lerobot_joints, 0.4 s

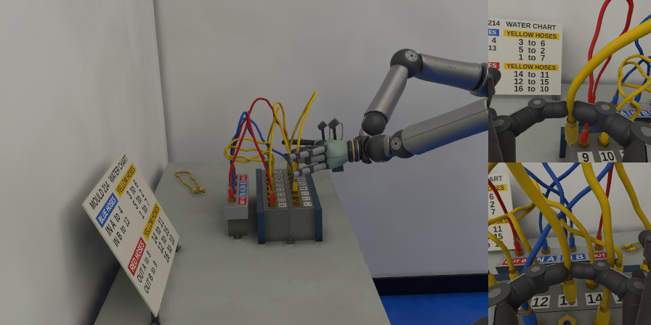R joints 110 -1 -135 80 -33 -58 -103, 816 -1 193, 100 0 -7, 1 -100 1, 0, tips 0 -10 129, 23 78 145, 0 8 132, -23 77 145. L joints 115 44 -135 99 9 -44 -156, 808 232 260, 99 -8 -8, -8 -100 0, 1, tips 0 11 128, 23 -77 145, 0 -8 129, -23 -88 141. Torso joints 622. Base. Camera 873 1766 726, 4 -95 -30, -100 -3 -5
{"right_j1.pos": 109.8, "right_j2.pos": -0.7, "right_j3.pos": -135.3, "right_j4.pos": 79.9, "right_j5.pos": -33.3, "right_j6.pos": -58.4, "right_j7.pos": -103.0, "right_grip.pos": 0, "right_thumb_x.pos": 0.0, "right_thumb_y.pos": -9.9, "right_thumb_z.pos": 129.3, "right_index_x.pos": 23.0, "right_index_y.pos": 77.6, "right_index_z.pos": 145.3, "right_middle_x.pos": 0.0, "right_middle_y.pos": 7.6, "right_middle_z.pos": 131.7, "right_ring_x.pos": -23.0, "right_ring_y.pos": 77.1, "right_ring_z.pos": 145.1, "left_j1.pos": 115.1, "left_j2.pos": 43.5, "left_j3.pos": -134.7, "left_j4.pos": 99.1, "left_j5.pos": 9.4, "left_j6.pos": -44.0, "left_j7.pos": -156.5, "left_grip.pos": 1, "left_thumb_x.pos": 0.0, "left_thumb_y.pos": 11.1, "left_thumb_z.pos": 127.8, "left_index_x.pos": 23.0, "left_index_y.pos": -77.4, "left_index_z.pos": 145.0, "left_middle_x.pos": 0.0, "left_middle_y.pos": -7.8, "left_middle_z.pos": 128.9, "left_ring_x.pos": -23.0, "left_ring_y.pos": -87.6, "left_ring_z.pos": 141.0, "t1.pos": 622.2, "forward.pos": 0.0, "left.pos": 0.0, "turn_left.pos": 0.0}

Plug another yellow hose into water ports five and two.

{"right_j1.pos": 108.0, "right_j2.pos": 0.5, "right_j3.pos": -132.6, "right_j4.pos": 81.2, "right_j5.pos": -33.6, "right_j6.pos": -61.2, "right_j7.pos": -105.4, "right_grip.pos": 0, "right_thumb_x.pos": 0.0, "right_thumb_y.pos": -0.5, "right_thumb_z.pos": 123.1, "right_index_x.pos": 23.0, "right_index_y.pos": 76.8, "right_index_z.pos": 145.3, "right_middle_x.pos": 0.0, "right_middle_y.pos": -9.4, "right_middle_z.pos": 119.7, "right_ring_x.pos": -23.0, "right_ring_y.pos": 77.0, "right_ring_z.pos": 145.9, "left_j1.pos": 115.3, "left_j2.pos": 43.6, "left_j3.pos": -134.5, "left_j4.pos": 99.1, "left_j5.pos": 9.1, "left_j6.pos": -43.9, "left_j7.pos": -156.3, "left_grip.pos": 0, "left_thumb_x.pos": 0.0, "left_thumb_y.pos": -4.7, "left_thumb_z.pos": 117.1, "left_index_x.pos": 23.0, "left_index_y.pos": -77.1, "left_index_z.pos": 145.6, "left_middle_x.pos": 0.0, "left_middle_y.pos": 17.1, "left_middle_z.pos": 109.9, "left_ring_x.pos": -23.0, "left_ring_y.pos": -89.0, "left_ring_z.pos": 140.4, "t1.pos": 620.5, "forward.pos": -0.1, "left.pos": -0.1, "turn_left.pos": 0.0}
